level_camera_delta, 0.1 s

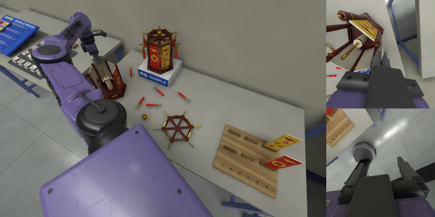R 478 358 -229, 0 100 0, 62 0 -79, 94. L -388 527 677, 0 100 0, -47 0 88, 7. Base. Head 52 57. Camera 712, 0 84 54, 100 0 0

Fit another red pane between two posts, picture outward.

R500500500 L506500490500500500493 E499500
